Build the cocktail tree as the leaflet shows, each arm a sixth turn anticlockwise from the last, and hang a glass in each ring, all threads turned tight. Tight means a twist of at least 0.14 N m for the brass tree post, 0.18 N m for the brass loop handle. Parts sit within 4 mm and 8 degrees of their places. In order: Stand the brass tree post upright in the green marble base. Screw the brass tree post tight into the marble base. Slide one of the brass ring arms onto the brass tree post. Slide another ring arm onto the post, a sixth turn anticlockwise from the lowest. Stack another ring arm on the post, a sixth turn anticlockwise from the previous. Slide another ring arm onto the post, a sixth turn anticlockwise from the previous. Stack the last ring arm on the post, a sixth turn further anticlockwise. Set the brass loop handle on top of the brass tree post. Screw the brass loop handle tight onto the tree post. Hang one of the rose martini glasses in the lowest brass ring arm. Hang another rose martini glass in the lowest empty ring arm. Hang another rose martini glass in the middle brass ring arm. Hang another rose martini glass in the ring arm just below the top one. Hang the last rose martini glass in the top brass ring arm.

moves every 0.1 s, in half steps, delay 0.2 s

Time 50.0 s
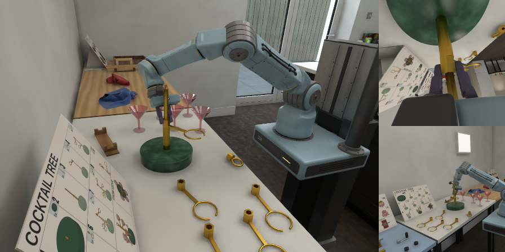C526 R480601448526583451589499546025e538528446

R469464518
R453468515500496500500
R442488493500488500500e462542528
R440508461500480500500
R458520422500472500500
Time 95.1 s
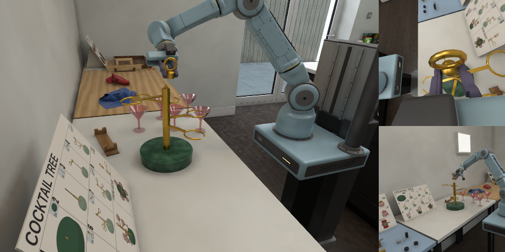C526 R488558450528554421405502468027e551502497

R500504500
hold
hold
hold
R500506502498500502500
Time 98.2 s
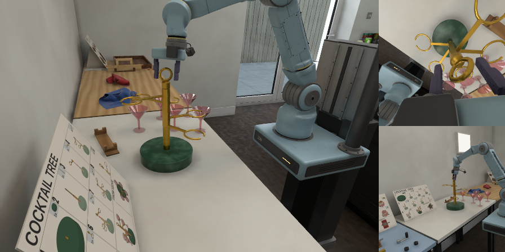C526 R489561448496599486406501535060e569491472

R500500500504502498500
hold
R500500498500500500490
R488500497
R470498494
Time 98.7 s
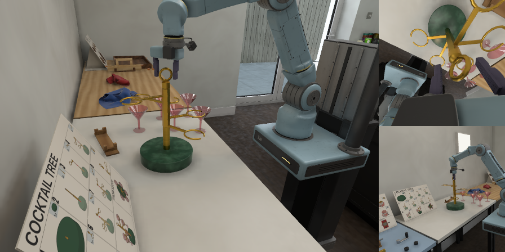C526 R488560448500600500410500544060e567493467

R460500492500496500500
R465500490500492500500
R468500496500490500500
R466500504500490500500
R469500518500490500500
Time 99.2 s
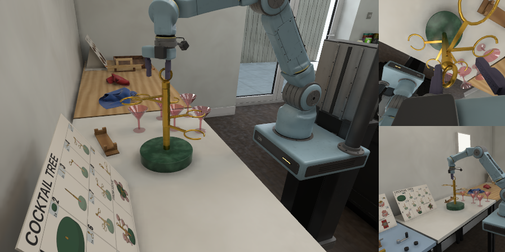C526 R481559446500600500409500541058e561497466

R476500529500490500500
R488500535500490500500
R504502536500490500500
R518500533500488500500
R531500524500488500500
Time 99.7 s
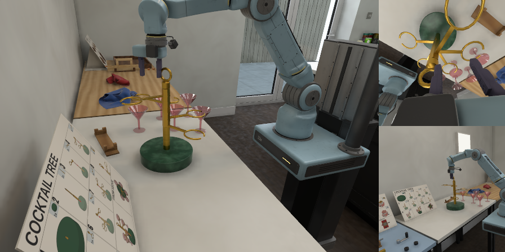C526 R475560451501600500405500532050e555501468

R535500510500490500500
R538500496500490500500
R535500482500488500500
R526500469500488500500
R510502461500490500500
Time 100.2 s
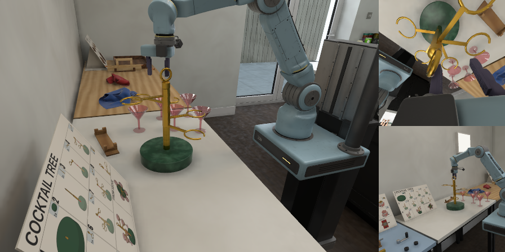C526 R482560456500600500402500522050e562495471

R496502460500490500500
R484500465500490500500
R471500474500490500500
R465500488500490500500
R462500502500488500500
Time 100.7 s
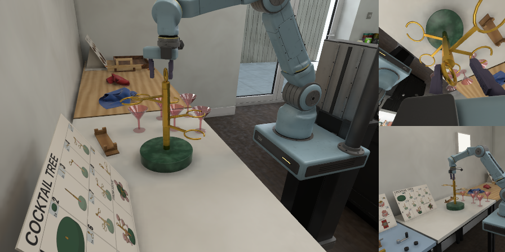C526 R483560447500600500401500512050e562496468

R465502518500488500500
R474502531500490500500
R488500537500490500500
R502500538500490500500
R516500535500490500500
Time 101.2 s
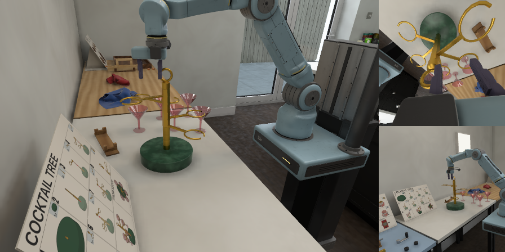C526 R475560448501600500400501502050e554501469

R531500526500490500500
R537500510500490502500
R538500496500490500500
R535500482500488500500
R526502469500488500500
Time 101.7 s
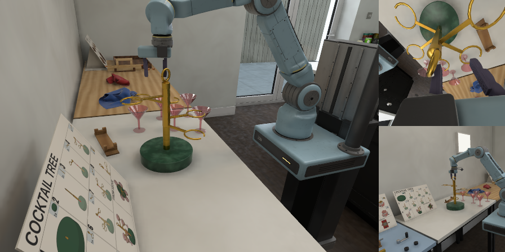C526 R480560456500600500400500492050e560496473

R512500463500490500500
R496500460500490500500
R482500465500488500500e481516479
R471500474500490500500e473522480
R465500488500490500500e469524488
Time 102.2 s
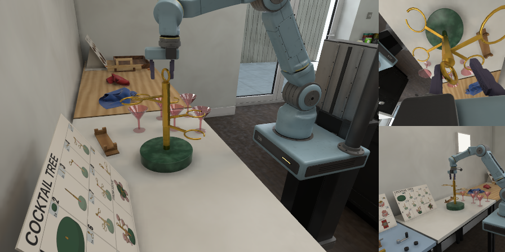C526 R485560448500600500402500482050e563495471

R462502502500490500500
R467502516500490500500
R474500529500488500500
R488500537500488500500
R502502540500490500500
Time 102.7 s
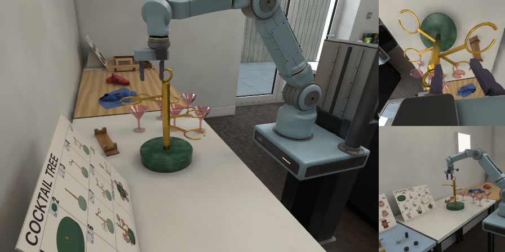C526 R476560446500600500404500472050e555500469

R516502533500490500500
R529500524500490500500
R535500512500490500500
R538498498500490500500
R531500486500490500500
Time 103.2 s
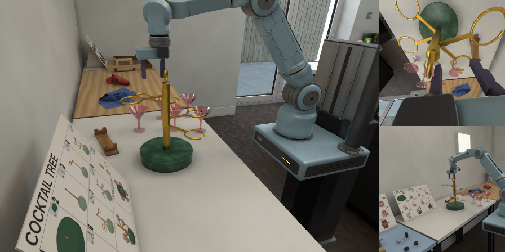C526 R478560454500600500407500462050e557498473

R519502479500488500500
R509500482
R503500490500496500500
R502500494
hold
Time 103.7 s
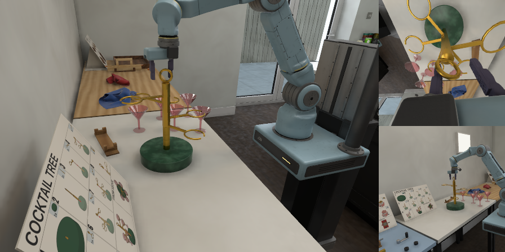C526 R484560453500600500411500454050e562495474

hold
hold
R500500494500516500472
R502500492500534500500
R503500490500552500500
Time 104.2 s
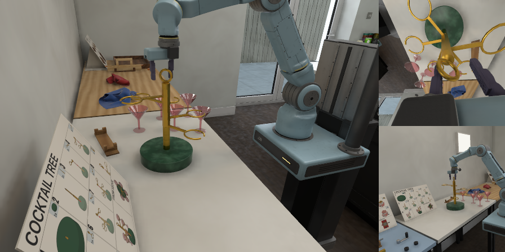C526 R484560452500600500411500454050e562495474

R501500490500570500500
R499500488500588500500
R499500490500600500500
R497500490500604500500
R497500490500604500500
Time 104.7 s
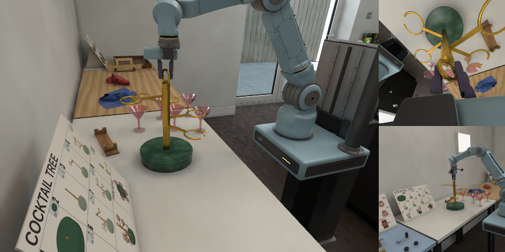C526 R484560450500600500400500507022e563495470

R495500490500608500500
R490500491500610500500e496510466
R488500493500612500500
R488500495500610500497
R488500499500604498500
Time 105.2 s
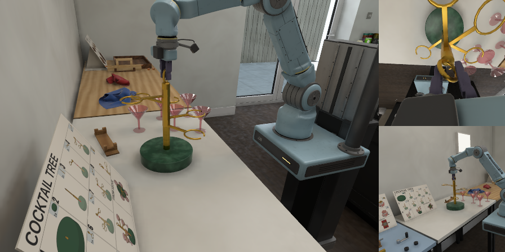C526 R483560448500600500452500588024e563496463

R490500501500596498500
R492502504500576500493
R494502504500554500490
R496502502500534500490
R498502502500520500490
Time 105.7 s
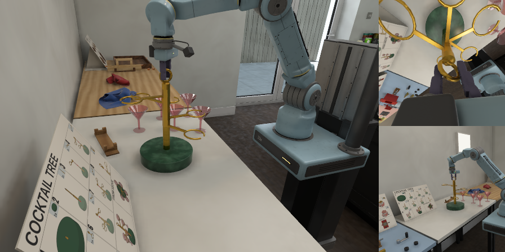C526 R480560447500600500536500593027e561499457

R498502502500514500500
R498502502500514500500
R498502502500516500500
hold
R498502502500514500500
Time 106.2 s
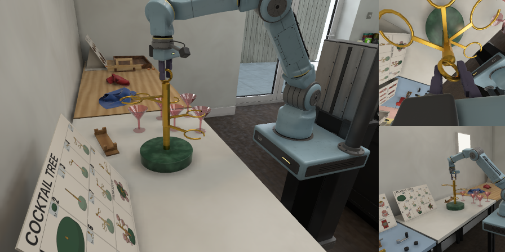C526 R480560447500600500548500588027e561500456

hold
hold
R500500502500510500510
R500500500500506500505
R500498500502498500500
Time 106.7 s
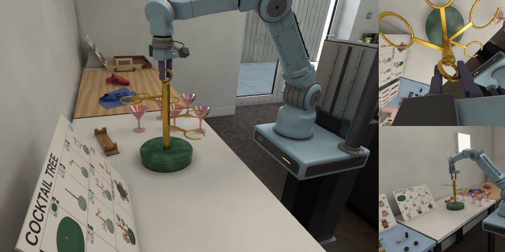C526 R480560447500600500550500587027e561500456

R500492500502488500500
R498472500500484500500
R496458504500486500500
R487462525504496498500
R473476551508510496500
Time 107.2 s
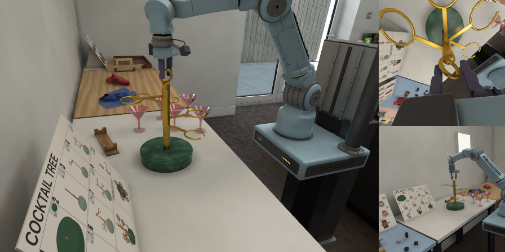C526 R480558447500600500544500590033e561500457

R463510580512522493500
R462540600519530487500
R472554607523536483500
R486558609525540481500
R500562610525544477500
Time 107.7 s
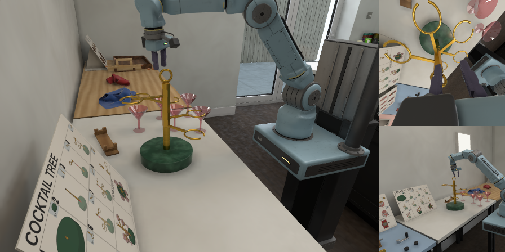C526 R473556463507599509553488584033e551506460

R510566605523544475500e445556517
R520570601520544473500e447558521
R527572594518544473500
R527578588515540475500
R520584577511534477500
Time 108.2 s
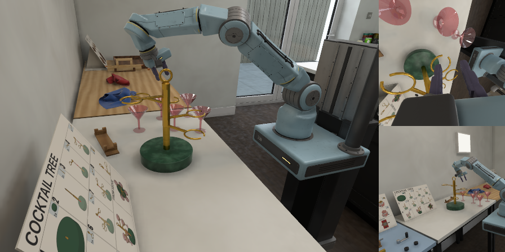C526 R473574492535591522575459552033e536520465

R495586554507524482500
R470584528505512490500
R460574504502504496500
R460560492
R476542491
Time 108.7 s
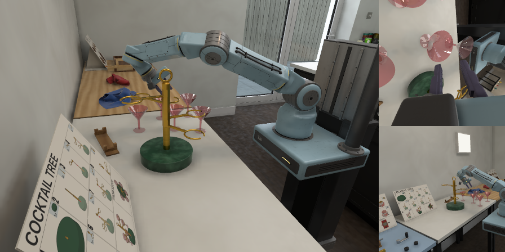C526 R474596509556581519577441526033e523540475

R496526496
R504512498
hold
hold
hold
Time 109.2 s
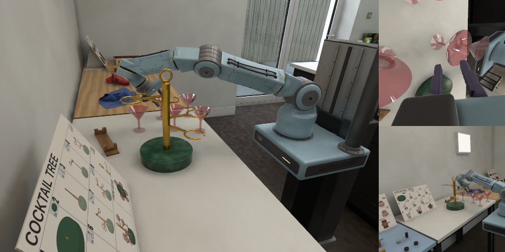C526 R470607508556580518576441525033e519550478

R508506500
R516512501
R522518503500502500500
R524524505
R524524505
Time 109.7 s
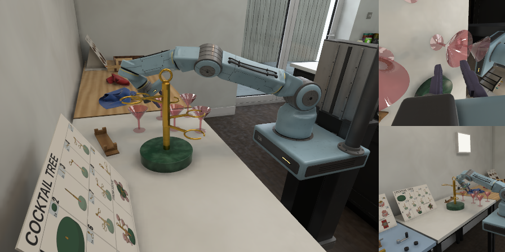C526 R471608508556581518577441525033e519549476

R522518505
R516510505
R508504502
R502502500
hold
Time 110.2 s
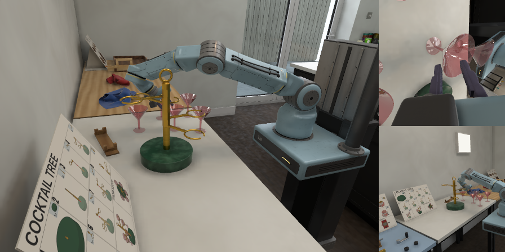C526 R477613510556581518577441525033e521545473

hold
hold
R500500500500500500467
hold
hold
hold
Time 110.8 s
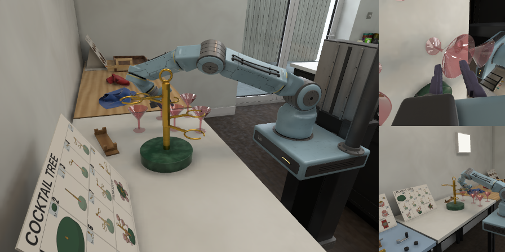C526 R477614510556581518577441525028e521545473

hold
hold
R500496500
R500488502
R495470512
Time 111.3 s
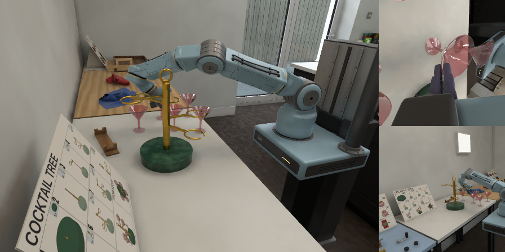C526 R477613510556581518577441525004e521545473

R488448527
R482424541
R481406549
R490396541
R507394524
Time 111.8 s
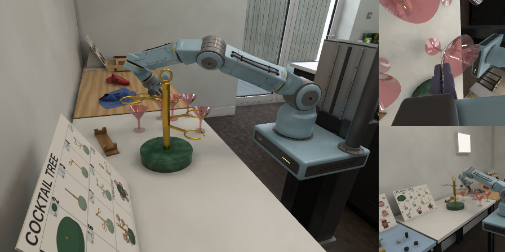C526 R474600516556581518577441525003e521543478

R528398496500498500500
R546410467500494500500
R559426441500488498500e558414427
R566442426500482498500
R569458414500474498500
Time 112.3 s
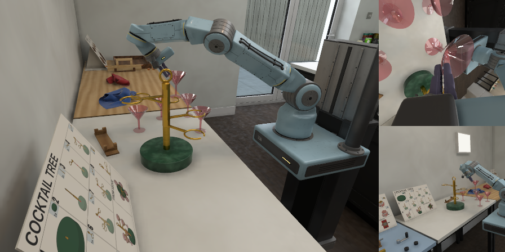C526 R480573516555581519576442527003e528529481

R569468408502468498500
R566478402500464500500
R562484399500462500500
R558490397500462498500
R554496393500462498500
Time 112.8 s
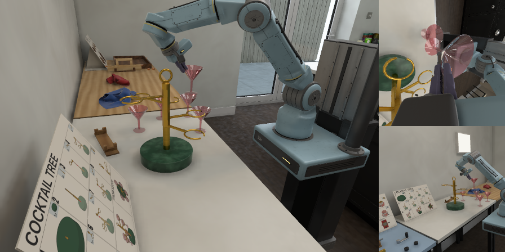C526 R498563492548581534566441547003e550507460

R546500392500462500500
R540504390500462500500
R530510386500462498500
R518514385500462498500
R500518386500464500500
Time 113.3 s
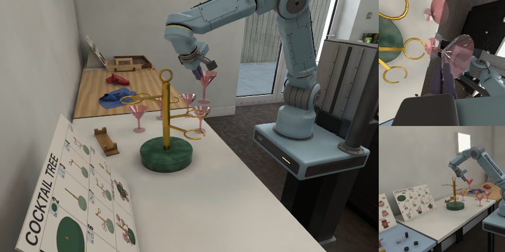C526 R511563462533581549545441567003e571497449

R484524389500466500500e501532442
R470532400500470500500
R465536418500476500500
R469532446498484500500
R479526473498492500500
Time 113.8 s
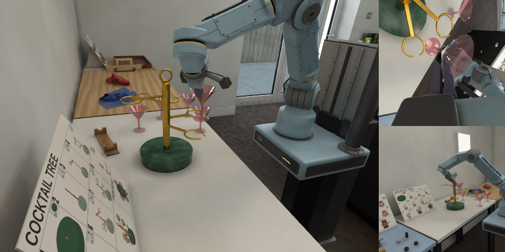C526 R509570433517580557521440577003e574503435

R490516493500496502500
hold
R500500498500500500500
hold
hold
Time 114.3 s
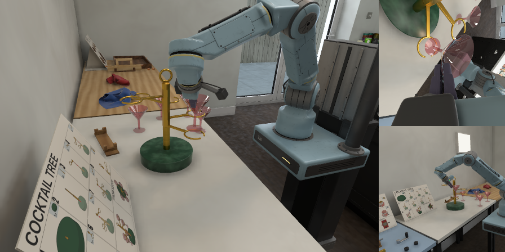C526 R505574428512581558517441579003e570508430

R498504494
R499506488
R499510488502500500500
R500512492
R500520496
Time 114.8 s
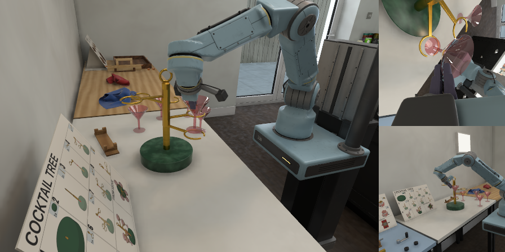C526 R505575426513581558517441579003e570509429

R500528500
R500542500
R500554500
R500570500
R500576500
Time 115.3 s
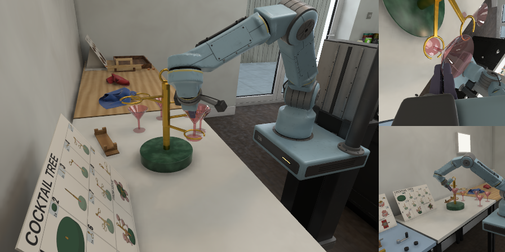C526 R505584425513580558517440579003e568512427

R500564500
R500544500
R500524500
R500514500
R500506500
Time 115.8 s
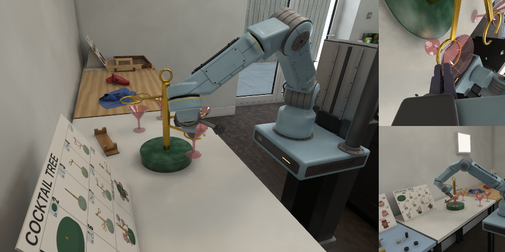C526 R505600425513580558517440579003e565518423

hold
hold
R498502500500500500516
R498500496
R497490486
R495476478
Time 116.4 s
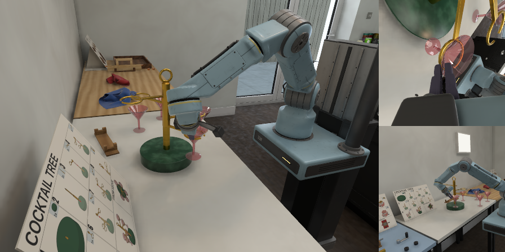C526 R505601425513580558517440578011e564520423

R497464484500498500500
R500460502500496500500
R510466545498492500500
R519478585500488500500
R526480610500484500500
